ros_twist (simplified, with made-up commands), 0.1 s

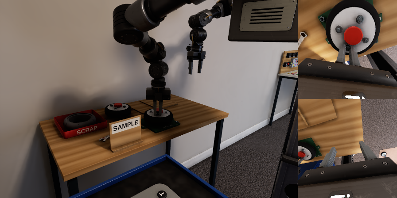R 440 -300 1067, 0 0 -100, -26 -96 0, 70. L 444 73 913, 0 0 -100, -79 -62 0, 13. Base. Camera -46 770 1255, 59 -75 -30, -79 -62 1

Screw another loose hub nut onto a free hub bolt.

right_twist: {linear: {x: 0.000, y: 0.000, z: 0.000}, angular: {x: 0.00, y: 0.00, z: 0.00}}
right_gripper: {position: 0.070}
left_twist: {linear: {x: 0.006, y: 0.004, z: -0.001}, angular: {x: 0.00, y: 0.01, z: -2.06}}
left_gripper: {position: 0.010}
cmd_vel: {linear: {x: 0.000, y: 0.000}, angular: {z: 0.00}}
